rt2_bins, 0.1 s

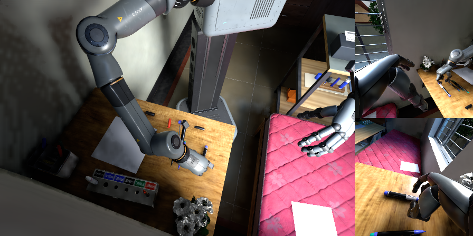R 481 -238 36, -23 14 -96, 73 67 -8, 12, tips 17 27 107, 26 66 109, 6 44 75, -13 40 66. L 522 45 265, -21 -60 -77, -83 52 -18, 96, tips 17 13 122, 29 -106 123, 6 -107 125, -18 -107 121. Base. Camera 686 -356 754, -50 10 -86, 21 98 -1

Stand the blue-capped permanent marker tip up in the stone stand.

0 129 129 122 128 128 128 224 128 128 128 128 128 128 128 128 128 128 128 128 128 128 128 128 128 128 0 128 128 128 128 128 128 128 128 128 128 128 128 128 128 128
